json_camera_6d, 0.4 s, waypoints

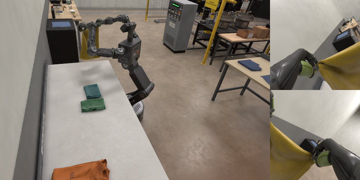R -460 -771 2212, -52 45 73, -63 -78 3, 0, tips 17 44 122, 22 57 126, 4 56 124, -13 52 122, -27 54 109. L -600 -676 2063, -52 44 73, 64 77 -1, 1, tips 17 -42 122, 21 -60 126, 4 -56 124, -12 -53 122, -27 -55 109. Base. Camera 2001, 8 -81 -58
{"right": {"position": [-0.460, -0.771, 2.212], "rotation": [-0.580, 0.445, -0.683, -0.631, -0.776, 0.030], "gripper": 0.000, "thumb": [0.017, 0.044, 0.122], "index": [0.022, 0.057, 0.126], "middle": [0.004, 0.056, 0.124], "ring": [-0.013, 0.052, 0.122], "little": [-0.027, 0.054, 0.109]}, "left": {"position": [-0.600, -0.676, 2.063], "rotation": [0.570, -0.459, 0.681, 0.637, 0.771, -0.014], "gripper": 0.001, "thumb": [0.017, -0.042, 0.122], "index": [0.021, -0.060, 0.126], "middle": [0.004, -0.056, 0.124], "ring": [-0.012, -0.053, 0.122], "little": [-0.027, -0.055, 0.109]}, "base": [0.000, 0.000, 0.000]}

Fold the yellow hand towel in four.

{"right": {"position": [-0.461, -0.832, 2.187], "rotation": [-0.498, 0.462, -0.733, -0.614, -0.785, -0.077], "gripper": 0.000, "thumb": [0.017, 0.059, 0.115], "index": [0.020, 0.045, 0.121], "middle": [0.004, 0.051, 0.122], "ring": [-0.013, 0.053, 0.122], "little": [-0.027, 0.055, 0.109]}, "left": {"position": [-0.579, -0.722, 2.022], "rotation": [0.499, -0.466, 0.730, 0.617, 0.783, 0.078], "gripper": 0.000, "thumb": [0.018, -0.058, 0.115], "index": [0.020, -0.046, 0.120], "middle": [0.004, -0.051, 0.122], "ring": [-0.012, -0.052, 0.122], "little": [-0.027, -0.054, 0.109]}, "base": [0.000, 0.000, 0.000]}
